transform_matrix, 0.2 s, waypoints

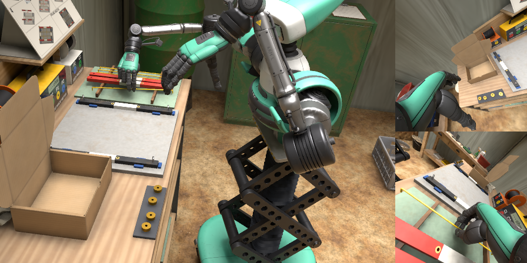R 514 -346 907, 3 10 -99, 24 97 11, 1, tips 15 38 124, 24 55 125, 7 55 126, -10 41 62, -22 39 57. L 413 323 1268, 0 0 -100, -100 0 0, 96, tips 15 12 123, 21 -106 124, 4 -106 125, -13 -107 122, -28 -104 102. Base. Camera 589 1151 1701, -20 -81 -55, -98 18 9
right matrix: -0.971 0.237 0.030 0.514 0.239 0.965 0.105 -0.346 -0.004 0.109 -0.994 0.907; gripper: 0.001; thumb: 0.015 0.038 0.124; index: 0.024 0.055 0.125; middle: 0.007 0.055 0.126; ring: -0.010 0.041 0.062; little: -0.022 0.039 0.057
left matrix: 0.000 -1.000 0.002 0.413 -1.000 0.000 -0.003 0.323 0.003 -0.002 -1.000 1.268; gripper: 0.096; thumb: 0.015 0.012 0.123; index: 0.021 -0.106 0.124; middle: 0.004 -0.106 0.125; ring: -0.013 -0.107 0.122; little: -0.028 -0.104 0.102
base: 0.000 0.000 0.000

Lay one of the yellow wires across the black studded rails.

right matrix: -0.971 0.237 0.030 0.514 0.239 0.965 0.105 -0.346 -0.004 0.109 -0.994 0.917; gripper: 0.000; thumb: 0.016 0.042 0.123; index: 0.023 0.052 0.125; middle: 0.007 0.053 0.125; little: -0.021 0.039 0.057
left matrix: 0.000 -1.000 0.001 0.413 -1.000 0.000 -0.003 0.323 0.003 -0.001 -1.000 1.268
